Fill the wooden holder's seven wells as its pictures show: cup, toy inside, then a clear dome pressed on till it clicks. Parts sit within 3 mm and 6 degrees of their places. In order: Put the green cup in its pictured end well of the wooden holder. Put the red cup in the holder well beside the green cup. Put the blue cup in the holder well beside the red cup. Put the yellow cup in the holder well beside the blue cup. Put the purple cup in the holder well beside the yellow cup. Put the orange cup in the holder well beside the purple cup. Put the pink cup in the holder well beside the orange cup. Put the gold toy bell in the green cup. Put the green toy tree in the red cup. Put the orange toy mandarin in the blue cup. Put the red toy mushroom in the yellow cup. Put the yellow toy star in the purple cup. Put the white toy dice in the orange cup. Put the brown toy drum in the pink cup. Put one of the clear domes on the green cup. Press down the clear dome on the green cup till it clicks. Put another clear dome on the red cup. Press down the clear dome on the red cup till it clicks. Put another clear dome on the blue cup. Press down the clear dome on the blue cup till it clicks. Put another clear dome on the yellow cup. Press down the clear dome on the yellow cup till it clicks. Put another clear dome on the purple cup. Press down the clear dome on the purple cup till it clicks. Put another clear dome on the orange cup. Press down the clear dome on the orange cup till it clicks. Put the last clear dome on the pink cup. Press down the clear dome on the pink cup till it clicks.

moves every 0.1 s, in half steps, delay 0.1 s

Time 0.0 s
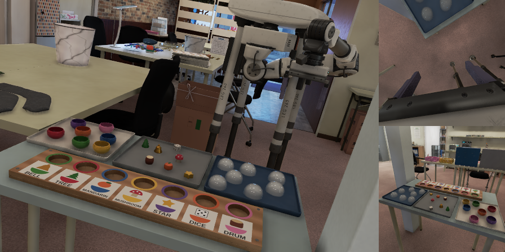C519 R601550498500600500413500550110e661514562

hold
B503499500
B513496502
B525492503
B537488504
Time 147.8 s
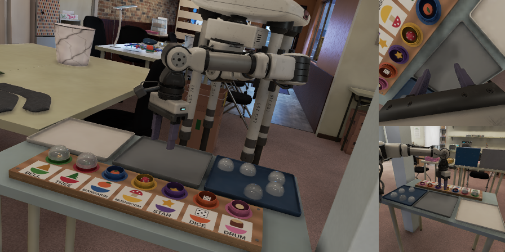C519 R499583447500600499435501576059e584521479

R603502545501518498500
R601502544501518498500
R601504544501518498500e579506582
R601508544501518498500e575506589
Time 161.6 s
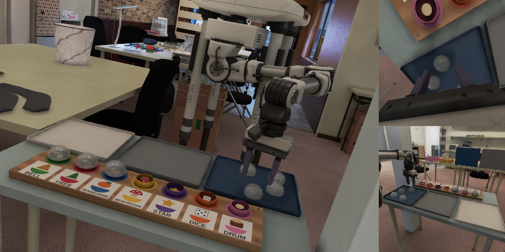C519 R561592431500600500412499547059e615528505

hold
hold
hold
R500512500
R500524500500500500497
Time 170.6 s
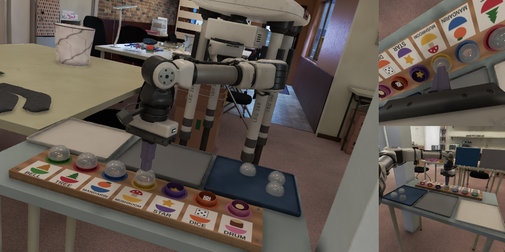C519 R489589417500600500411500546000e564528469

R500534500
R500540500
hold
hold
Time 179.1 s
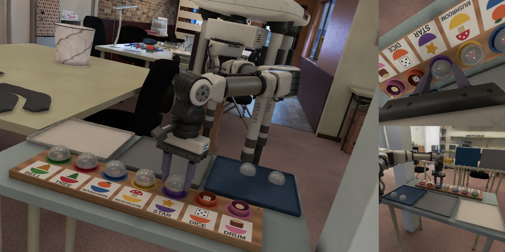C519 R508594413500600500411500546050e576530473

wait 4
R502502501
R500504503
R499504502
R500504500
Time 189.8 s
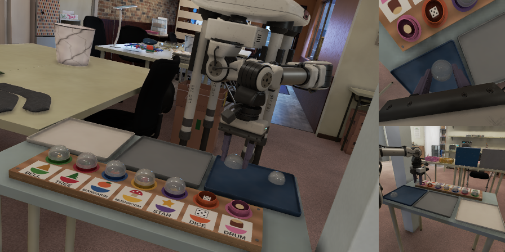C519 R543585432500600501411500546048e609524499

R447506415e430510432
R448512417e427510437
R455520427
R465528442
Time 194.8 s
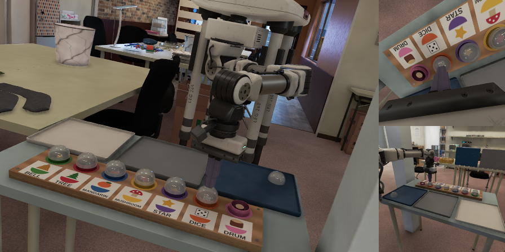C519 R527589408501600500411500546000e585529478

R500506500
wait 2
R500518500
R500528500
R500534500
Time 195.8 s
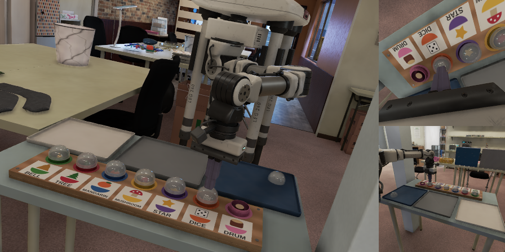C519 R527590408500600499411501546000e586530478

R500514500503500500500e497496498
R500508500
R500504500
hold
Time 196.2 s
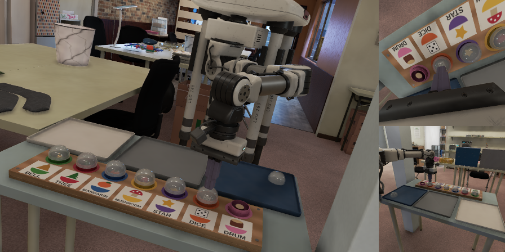C519 R527590408501600500411500546000e585529478

hold
R505492503500500500540
R512480511500500500540
R535470530500500500540
R558472550500500500540
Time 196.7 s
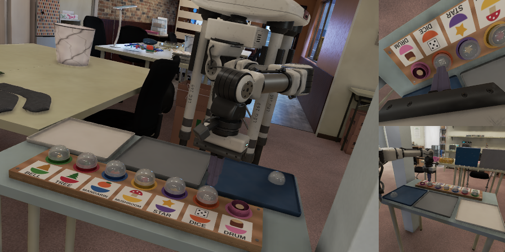C519 R529587410501600500411500546002e587528479

R571482562500500500540e574484559
R577490568500500500536e575484567
R577496571e573490573
R578500569e568494577
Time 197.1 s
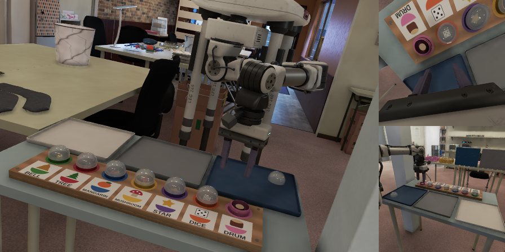C519 R545583423501600500411501546059e602525491

R578502569e563498581
R578500569e556500581
R578502569e553502585
R578504569e547502589
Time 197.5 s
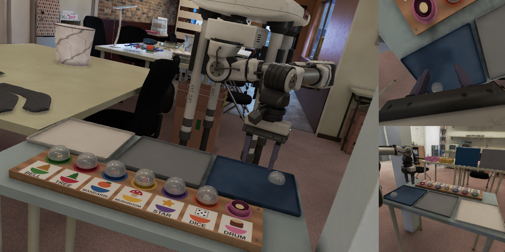C519 R562583438500600500411501546059e616524509

R578510569e540504589
R576516565e534510587
R564528555e526516574
R548536543
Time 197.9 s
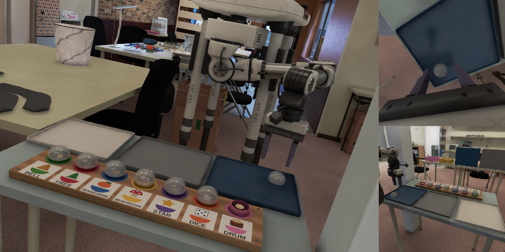C519 R579586452500600500411500546059e626525528

R528532527
R512524511
R503514502
hold
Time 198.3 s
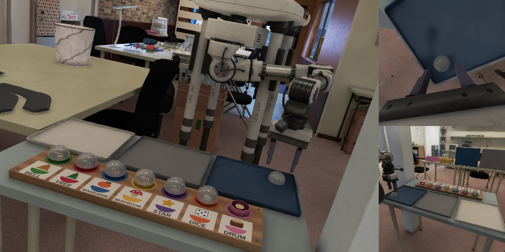C519 R584592457500600500411500546059e628529537

hold
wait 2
R500512500
R500524500500500500497
R498532499
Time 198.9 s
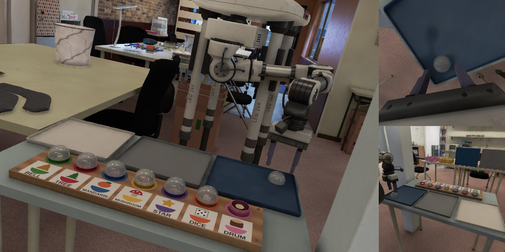C519 R584593457500600500411500546059e628530537

R500534500
R500530500
R500524500e500504497
R500514500
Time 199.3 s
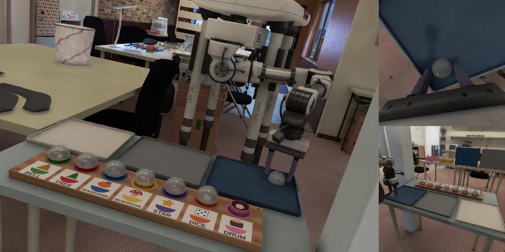C519 R584600457500600500411500546056e629534536

R500508500
hold
hold
R500500500500500500497
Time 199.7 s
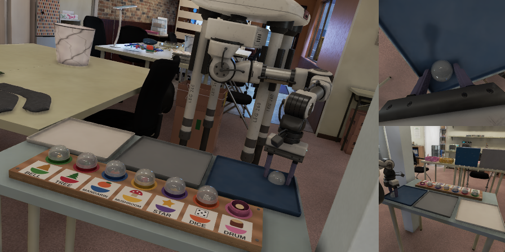C519 R584602457500600500411500546056e629534536

R502500501500500500496
hold
R500500500500500500497
hold
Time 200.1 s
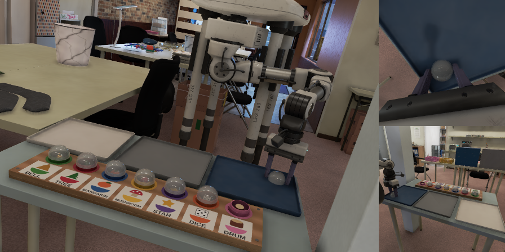C519 R584602457500600500411500546050e629534536

R500500500500500500497
R500500500
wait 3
R500486500
R497468498
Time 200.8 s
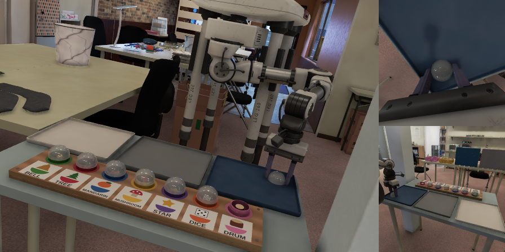C519 R584602457500600500411500546050e629534536

R490446486
R480432469
R465440449e477464438
R452456432
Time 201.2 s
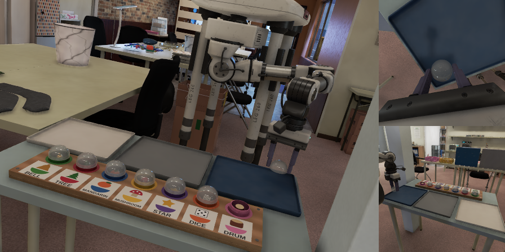C519 R581590452500600500411500546050e627529533

R444472422
R442486418
R444494417500500500500e453496411
R444498417e447496415
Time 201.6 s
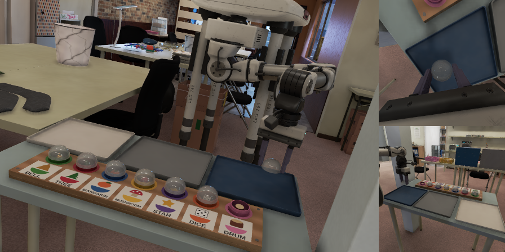C519 R569585436500600501411500546050e620526514

R442500418e442502416
R442504418e438504420
R444508417e435508425
R446512421e433512431
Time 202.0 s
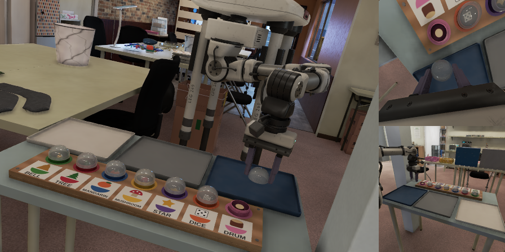C519 R556585418501600501411500546050e607526496

R453520431e438516442
R463524445e449516457
R478526465
R491522484
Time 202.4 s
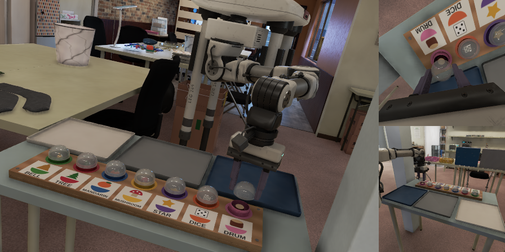C519 R547589404501600501411500546050e594529483

R498512496
hold
R500502500
hold
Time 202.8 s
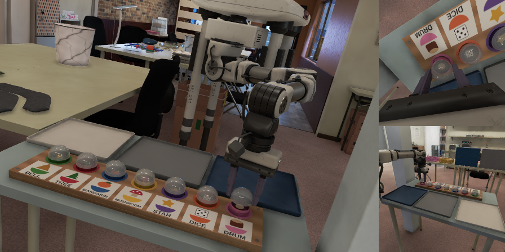C519 R546591403501600500411500546050e592531482

hold
hold
R500508500500500500496
R500516500500500500509
R500516500
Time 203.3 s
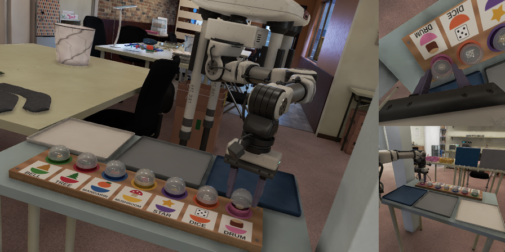C519 R546593403501600500411500546050e592531482

R500508500
R502504501
hold
R500500500
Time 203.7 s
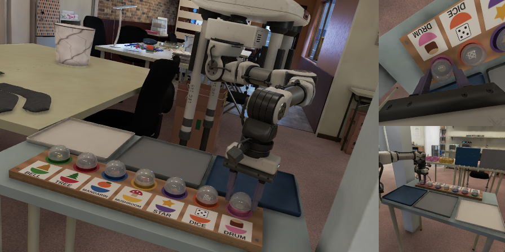C519 R546595403501600500411500546050e592533482

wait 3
R500502500
R500504500
R500504500
R500504500
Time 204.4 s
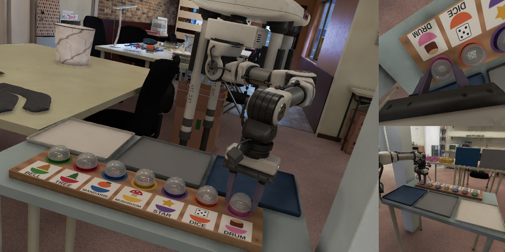C519 R546595403501600500411500546050e592533482

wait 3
R500500500500500500510
R500500500500500500507
hold
hold
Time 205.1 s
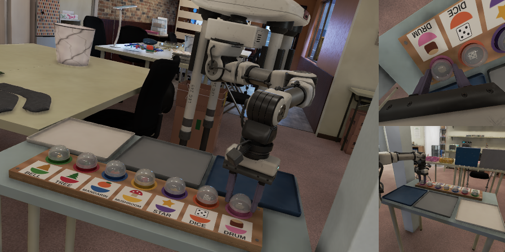C519 R546596403501600500411500546051e592533482

hold
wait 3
R500480500
R500462500500500500460
R500462500500500500460
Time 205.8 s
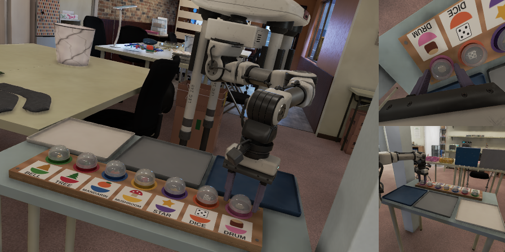C519 R546594403501600500411500546057e592532482

R500476500500500500460e499482502
R500490500500500500462
hold
hold
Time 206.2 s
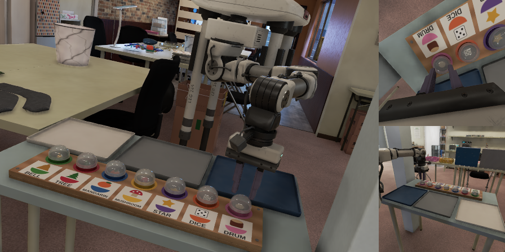C519 R546588403501600500411500546023e592529482

R500500500500500500483
hold
hold
hold
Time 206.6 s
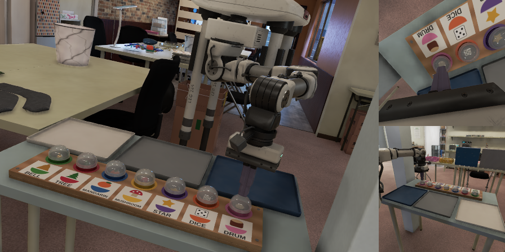C519 R546588403501600500411500546000e592529482

R500504500
R500508500
R500510500
R500508500
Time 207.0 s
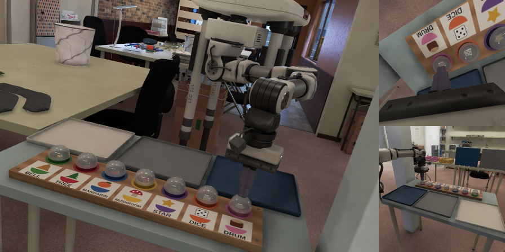C519 R546589403501600500411500546000e592529482

R500506500
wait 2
R500518500
R500528500
R500534500
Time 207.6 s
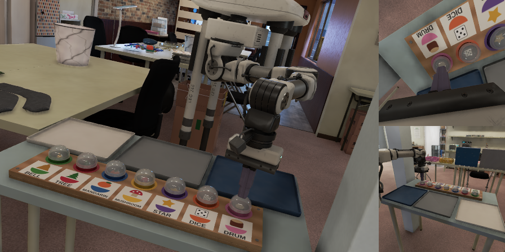C519 R546589403501600500411501546000e592530482

R500540500
R500542500
R500538500
R500526500
R500514500
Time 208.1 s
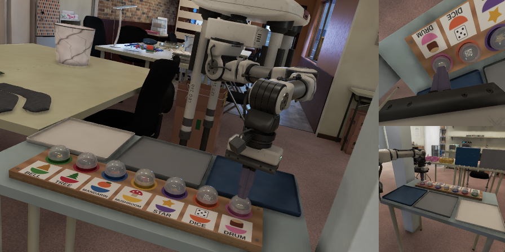C519 R546590403501600499411501546000e592531482

R500508500
R500504500
hold
hold
R500490500
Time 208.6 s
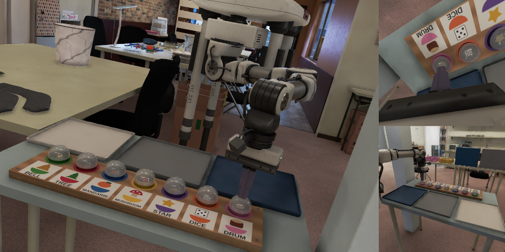C519 R546590403501600500411501546000e592531482

R500470500500500500540e497478500
R500440500500500500540e494462501
R498414503500500500540e492454501
R497402505500500500540e491452503
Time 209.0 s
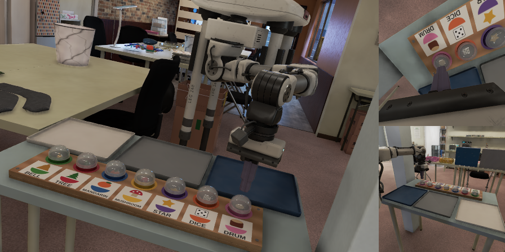C519 R546583403501600500411501546002e591526482

R494402508500500500540e489452505
R489420519500500500540
R485442529500500500535
R485470529
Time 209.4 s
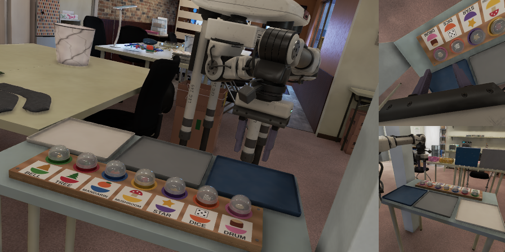C519 R545563405501600500411501546059e590516484

R487490522
R494502513
R498502503
hold
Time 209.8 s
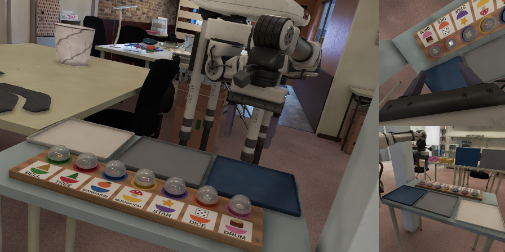C519 R542559410501600500411501546080e592515485

hold
hold
hold
hold
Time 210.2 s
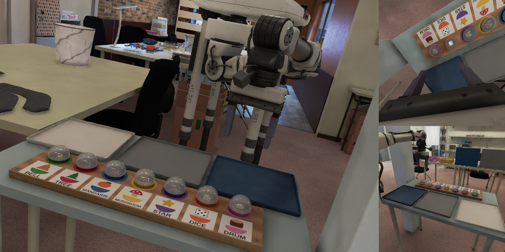C519 R542559410501600500411501546080e592515485

hold
hold
hold
hold
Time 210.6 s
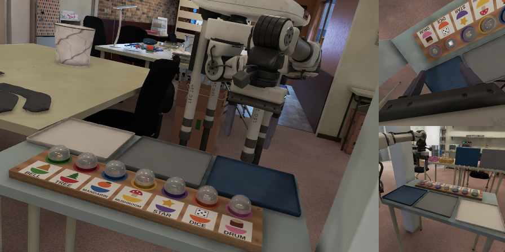C519 R542559410501600500411501546080e592515485

done
